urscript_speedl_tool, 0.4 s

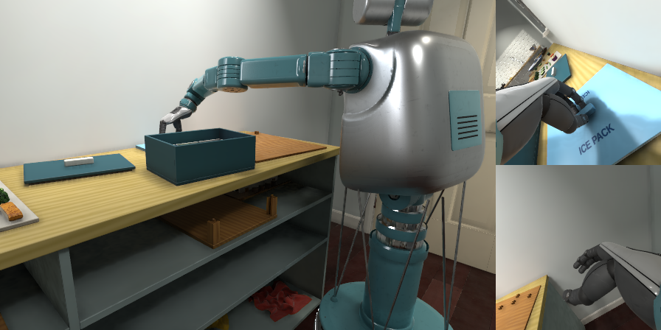R 460 57 1544, -88 44 -20, -22 0 98, 48, tips 15 15 124, 24 79 125, 6 78 125. L -277 238 1139, -4 100 -4, 74 5 67, 8, tips 16 -36 123, 25 -59 124, 3 -60 124. Base. Camera 1068, 1 27 96, 100 -2 0

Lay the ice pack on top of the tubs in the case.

speedl(in_tool([0.000, 0.000, 0.000, 0.00, 0.00, 0.00]), a=5) # right
rq_move(127) # right
set_thumb([0.000, 0.000, 0.000]) # right
set_index([0.000, 0.000, 0.000]) # right
set_middle([0.000, 0.000, 0.000]) # right
speedl(in_tool([-0.021, -0.010, -0.130, -0.01, 0.01, 0.12]), a=5) # left
rq_move(255) # left
set_thumb([-0.006, 0.009, 0.013]) # left
set_index([0.001, -0.002, 0.004]) # left
set_middle([-0.001, -0.003, 0.003]) # left
set_base([0.000, 0.000, 0.000])
